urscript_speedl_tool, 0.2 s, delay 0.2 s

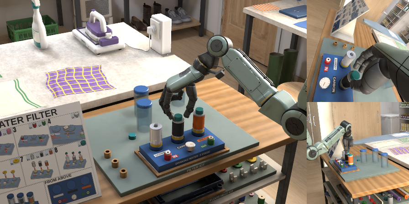R 89 765 1274, -2 100 -7, -100 -2 -3, 33, tips 19 30 149, 31 82 150, 8 82 150, -13 49 77. Base. Camera 927, 0 49 87, 100 0 0

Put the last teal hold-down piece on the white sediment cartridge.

speedl(in_tool([-0.091, 0.205, -0.004, 0.04, -0.08, -0.22]), a=5)
rq_move(177)
set_thumb([0.000, 0.000, 0.000])
set_index([0.000, 0.000, 0.000])
set_middle([0.000, 0.000, 0.000])
set_ring([0.000, -0.001, 0.005])
set_base([0.000, 0.000, 0.00])
